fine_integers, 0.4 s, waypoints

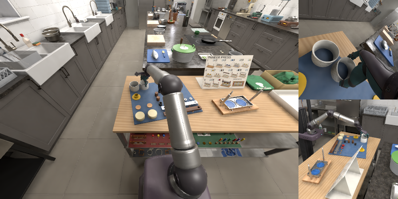R 772 201 916, 0 0 -100, 92 38 0, 82, tips 15 1 124, 24 100 126, 6 96 125, -10 40 64, -21 39 58. Base. Head 0 48. Camera 22 154 1511, 67 0 -74, 0 -100 0
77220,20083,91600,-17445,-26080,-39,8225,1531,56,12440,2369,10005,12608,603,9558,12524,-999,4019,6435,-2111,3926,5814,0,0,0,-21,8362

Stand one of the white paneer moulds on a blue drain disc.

77231,20083,92206,-17444,-26080,-38,6497,1529,2040,12457,2296,9343,12742,596,8175,12430,-996,4013,6013,-2011,3926,5514,4,-14,0,-30,8360
